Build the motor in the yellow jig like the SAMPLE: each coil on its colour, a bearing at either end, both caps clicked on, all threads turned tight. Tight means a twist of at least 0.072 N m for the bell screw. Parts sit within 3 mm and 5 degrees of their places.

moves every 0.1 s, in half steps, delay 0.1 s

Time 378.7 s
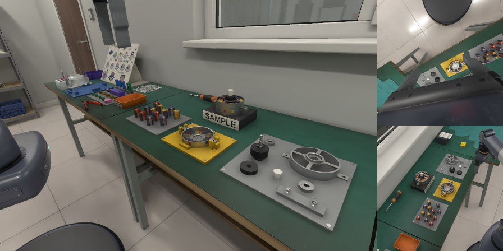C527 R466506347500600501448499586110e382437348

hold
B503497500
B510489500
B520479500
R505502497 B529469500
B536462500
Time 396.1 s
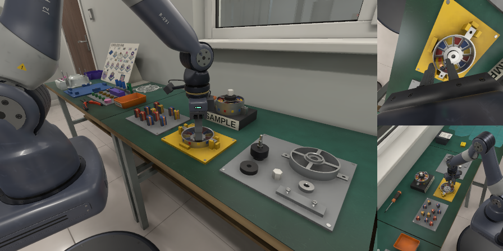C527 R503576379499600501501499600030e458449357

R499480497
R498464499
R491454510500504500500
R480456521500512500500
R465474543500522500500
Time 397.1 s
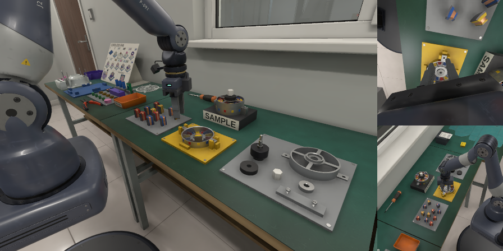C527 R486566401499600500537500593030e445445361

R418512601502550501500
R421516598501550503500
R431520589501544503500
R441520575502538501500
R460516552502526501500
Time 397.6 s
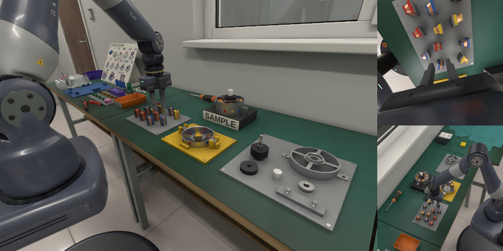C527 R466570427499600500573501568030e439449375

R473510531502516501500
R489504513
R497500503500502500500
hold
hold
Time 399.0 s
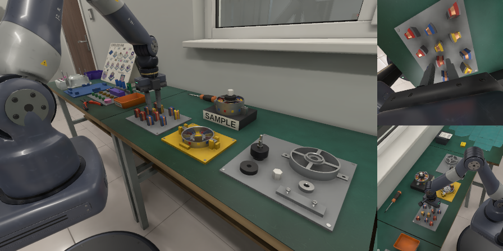C527 R462572433499600500580501560030e437451381

R501520498
R501516498
R501510498
R499504497
R499500497502500501500
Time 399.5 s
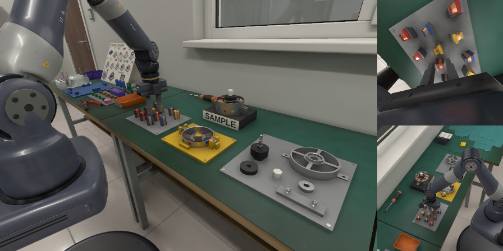C527 R462577433499600500580501560030e438453384

R501500498
hold
R501498498500500500470
hold
hold
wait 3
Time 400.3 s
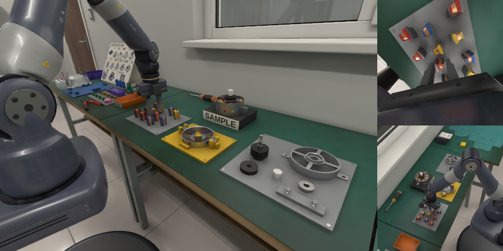C527 R462577433499600500580501560028e438453384

hold
hold
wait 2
R501480498
R502458494
R510436482500496500500
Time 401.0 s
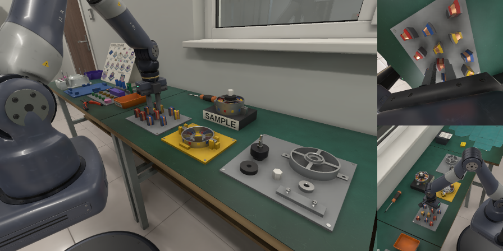C527 R462573433499600500580501560023e437452381

R523424463500492500500
R544432437500486500500
R561454413500482500500
R569476399500478500500
R577492389500476500500
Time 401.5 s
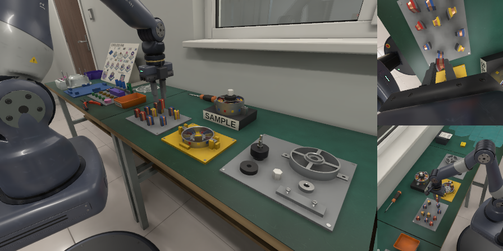C527 R472559418499600501573500569023e436444367

R578504387498476499500
R577512389499476497500
R573520396499476497500
R564524409498480499500
R545524435498486499500
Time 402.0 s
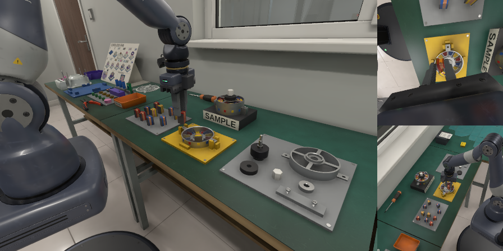C527 R494562387498600501554500584023e445443354

R528518459500490500500
R513510479
hold
R500500500
hold
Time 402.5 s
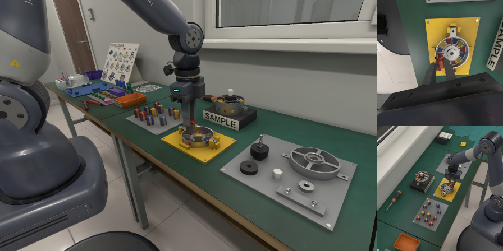C527 R497565381498600501551500586023e448444353

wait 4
R498498499
hold
hold
R500500500
R500504500
R500512500500502500500
R501520498
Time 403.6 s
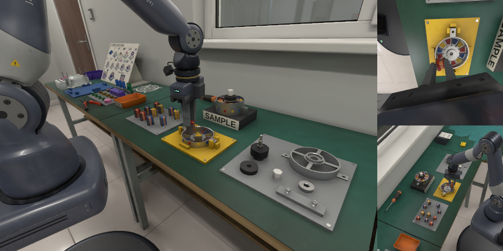C527 R497565381498600501551500586023e448444353

R501528498
R499532497
R500530500
R498526499
R498518499
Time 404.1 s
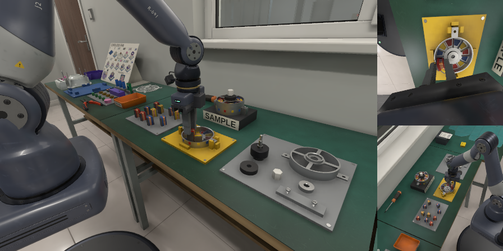C527 R497574381498600501551500586023e454447357

R499510497
hold
hold
R500502500500502500510
R500502500500502500507
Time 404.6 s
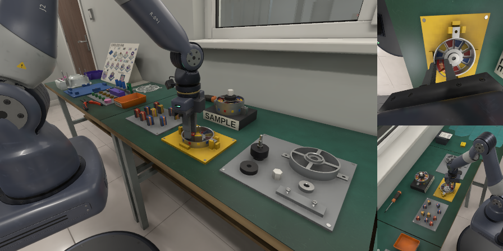C527 R497576381499600501552500586023e455448357

hold
hold
R499492497
R499480497
R494470506500502500500
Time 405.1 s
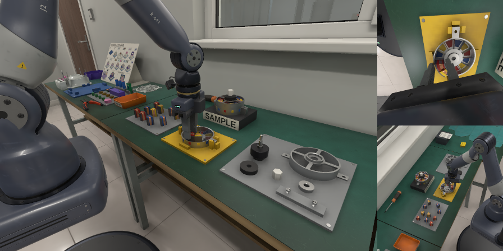C527 R497575381499600501552500585030e455448357

R485462520500508500500
R468466546500520500500
R448478573500532500500
R435494594500540500500
R431506599500544500500
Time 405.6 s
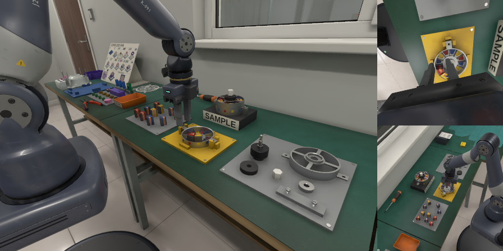C527 R491568391499600501564500577030e447444358

R431514601500544500500
R431518599500544500500
R440518585500538500500
R457514560502526501500
R477508530502514501500
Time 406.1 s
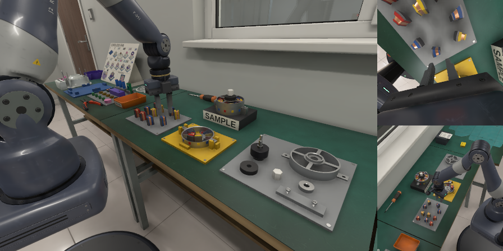C527 R473571417500600499588501547030e441448373

R492504512
hold
hold
hold
hold
hold
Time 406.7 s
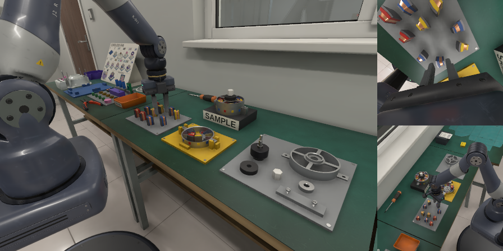C527 R470572422500600500591501542030e441449375

R501498496
hold
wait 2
R499510497
R499520497
R498522499
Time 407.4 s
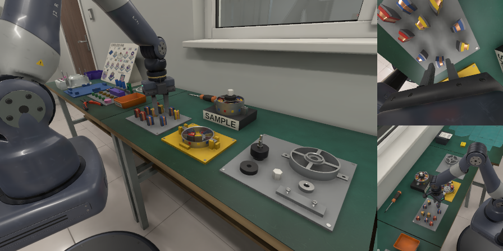C527 R470574421500600500591500542030e441449375

R498516499
R501510498
R501506498
hold
hold
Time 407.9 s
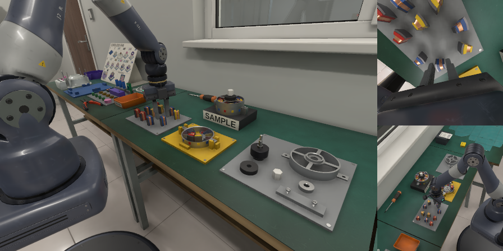C527 R470577421500600500591500542030e442451378

R499498497500500500470
hold
hold
hold
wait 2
R501488498
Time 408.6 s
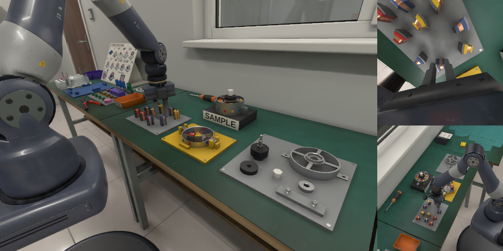C527 R470577421500600500591500542023e442451378

R501474496
R509456486
R521444469500498500500
R538440443500496500500
R551446422500494500500
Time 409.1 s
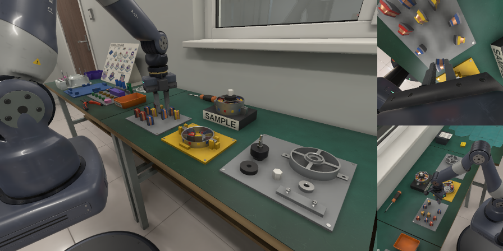C527 R473567417500600500590500543023e440447372

R560464408500494500500
R561486406500494500500
R563504405498494499500
R558516414498494499500
R543520434498494499500
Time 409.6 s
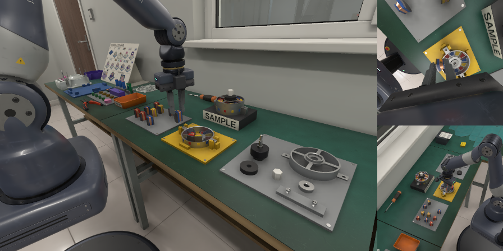C527 R489562393499600501588501548023e442442357

R526516458
R513510479
hold
hold
hold
hold
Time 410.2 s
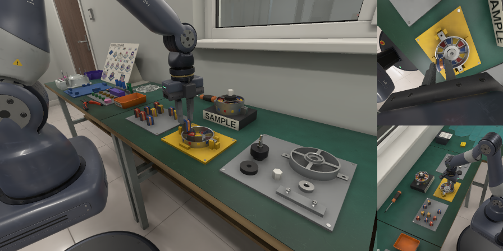C527 R494565385499600500587501549023e446443355

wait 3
R500508500
R500518500502500501500
R498526499
R499530497
R501530498
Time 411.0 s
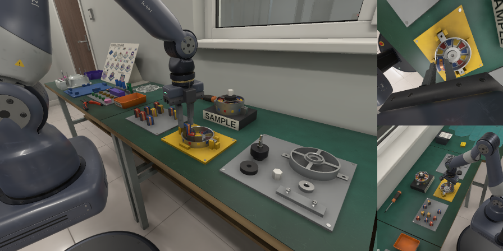C527 R494570386499600501587500549023e449445356

R501528498
R498522499
R500514500
hold
hold
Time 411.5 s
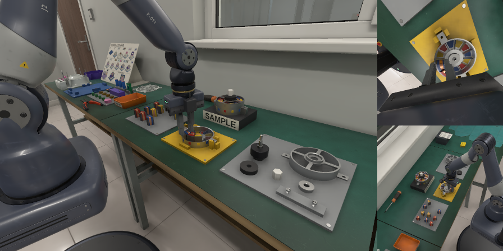C527 R494576385499600501587501549023e453447359

R500500500501500498510
R498500499500500500507
R499500497500500500500
R501500498
R500498500
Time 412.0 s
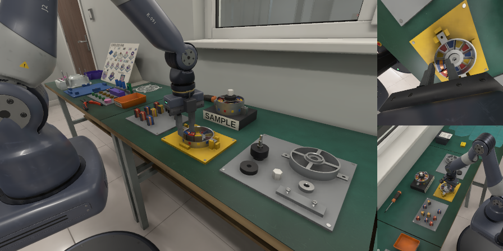C527 R494576385499600501587500549030e453448359

R500488500
R499474504
R493464521500504500500
R487460544500510500500
R481470578500516500500
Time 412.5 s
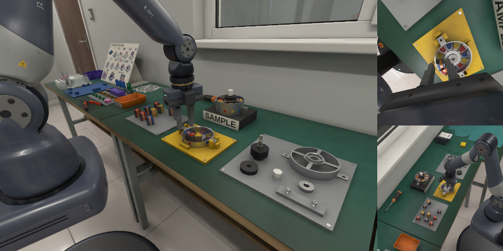C527 R493569391500600501589500546030e448445359

R474486605500522500500
R471502619499524502500
R470512623501526503500
R470518621502526501500
R472518611500524500500
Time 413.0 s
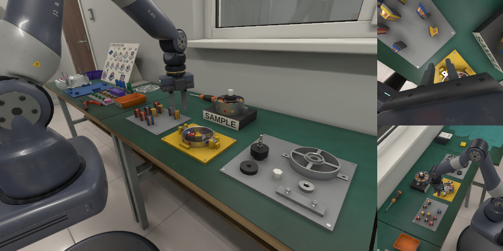C527 R487569418499600500596501528030e447449371

R479516582500516500500
R487512551502510501500
R495504522
R500500506
hold
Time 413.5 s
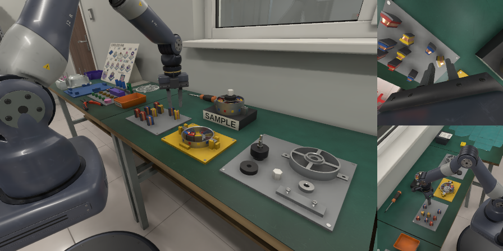C527 R483572435499600500599501517030e448456383

hold
R499498497
hold
R499498497
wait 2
R499508496500502500500
R501518496
R501522498
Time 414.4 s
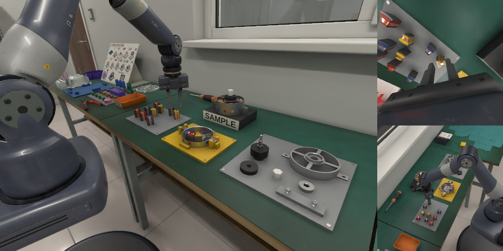C527 R483574434499600500599501516030e448456383

R501518498
R499510497
hold
hold
R501500498500500500470
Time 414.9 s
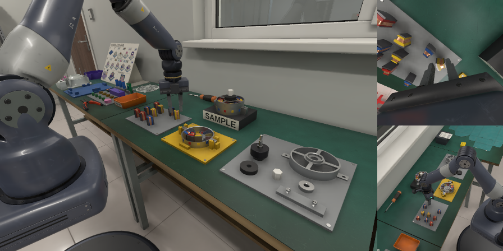C527 R483577434499600500599501516030e449458385

hold
hold
hold
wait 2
R499486497
R499472496
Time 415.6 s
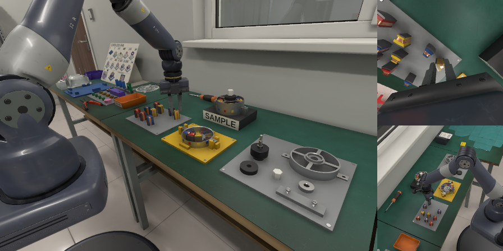C527 R483577434499600500599501516023e449458385

R504456482501502498500
R508444463500504500500
R516438432500508500500
R524444403500510500500
R528462385500512500500
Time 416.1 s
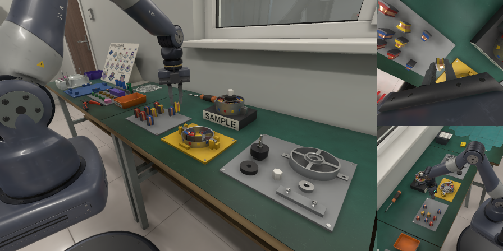C527 R486563421499600500599501511023e445449371

R528482383500514500500
R527504387498512499500
R526518395497510501500
R521522418497508501500
R513518447500506500500
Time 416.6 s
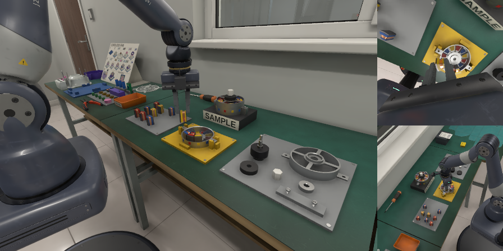C527 R493564393499600500600501501023e446444358

R504510474
hold
hold
R500498500
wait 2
R500500500
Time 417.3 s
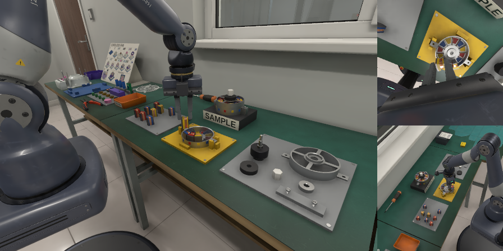C527 R493565390499600500600501499023e446444357

hold
R500500500
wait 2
R501506498
R501516498
R499526497501500498500
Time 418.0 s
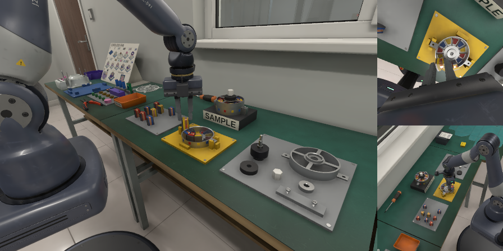C527 R494567390499600500600501499023e448445358

R498530499
R498532499
R500528500
R501520498
R501514498
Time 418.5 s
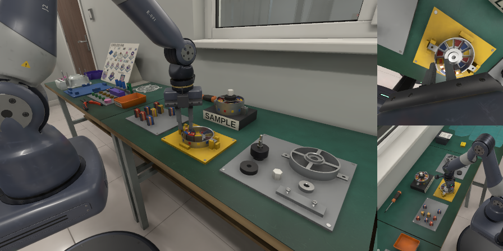C527 R493574390500600500600500499023e451447361

hold
hold
R498500499500500500510
R498500499500500500507
hold
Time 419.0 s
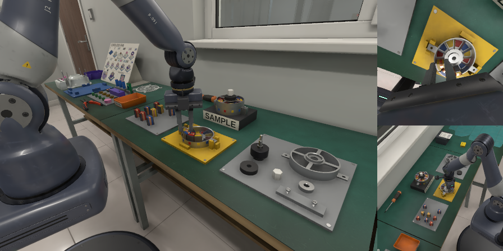C527 R493576390500600500600500499031e453448362

R501500498
R501496498
R501480498
R497464501
R489454509500496500500
R477456520500490500500
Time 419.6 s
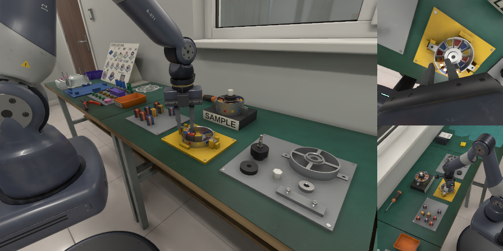C527 R493572390500600501600500499030e450446360

R457474541500480500500
R436492561500472500500
R417500578499464502500
R405498591499456502500
R400502598502454501500
